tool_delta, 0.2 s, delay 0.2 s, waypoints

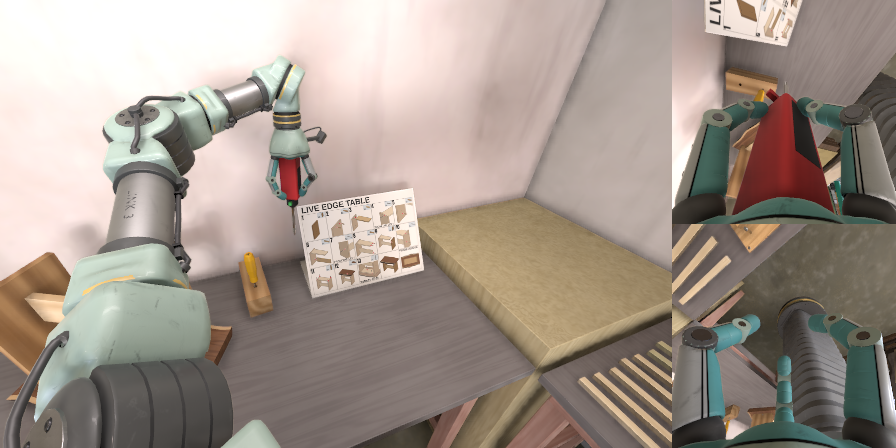R 565 335 -53, 0 100 0, -71 0 -71, 60, tips 0 -38 147, 33 19 146, -33 19 146. L -107 300 613, -1 100 -3, 93 0 -37, 39, tips 0 24 145, 18 -18 145, -32 -8 145. Base. Head 45 33. Camera 1553, 0 55 84, 100 0 0

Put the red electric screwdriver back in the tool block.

R501500500500499500501t500500499i500501501m499500500 L500420566501502399485t500468481i462524467m546519469 B500500500 E498501
